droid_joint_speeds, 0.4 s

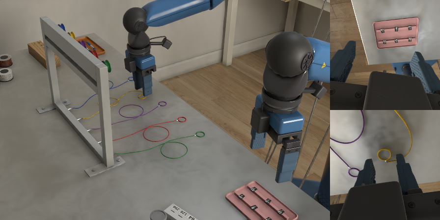R joints -4 31 47 -1 -83 -13, 582 -182 31, -8 -2 -100, 29 -96 0, 38. L joints 24 15 99 0 -114 -24, 476 393 181, 0 0 -100, 0 -100 0, 94. Torso joints 786. Camera 875 980 733, -25 -80 -55, -96 29 1

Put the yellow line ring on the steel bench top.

[0.03, -0.34, 1.04, 0.03, -0.53, -0.03, 0.60, 0.00, 0.01, -0.02, 0.00, 0.01, 0.00, 0.00, 0.000]
